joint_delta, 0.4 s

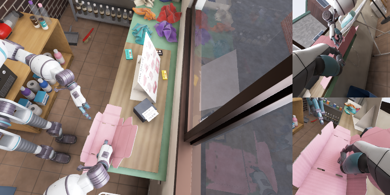R joints 38 31 -36 99 69 -80 -39, 571 -76 846, -14 0 -99, 19 98 -2, 0, tips 44 96 117, 40 136 150, 8 50 80. L joints -21 31 0 135 46 -42 -41, 395 194 857, 42 -8 -90, -59 73 -34, 0, tips 44 -96 117, 40 -136 150, 7 -50 80. Torso joints 549. Base. Camera 734 -186 1949, 3 44 -90, 98 14 11

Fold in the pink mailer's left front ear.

R508498484497481487507500t500500500i499488504m500500500 L489497510476543530494500t500501501i500500500m500500500 B500500500
